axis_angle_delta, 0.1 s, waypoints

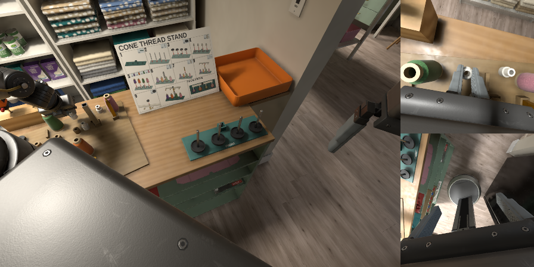R 363 -136 1269, 0 0 -100, 0 -100 0, 110. L 314 789 928, 30 36 -88, 78 -63 0, 17. Base. Head 29 54. Camera 114 37 1523, 51 29 -81, 49 -87 0

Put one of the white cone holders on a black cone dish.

right position: 0.0 -0.2 0.0; rotation: 0.70 -0.71 0.05 0.1
left position: 1.9 -1.3 6.0; rotation: 0.23 0.71 0.67 0.1; gripper: 0.0
base: 0.0 0.0 0.0
head: -0.7 0.0
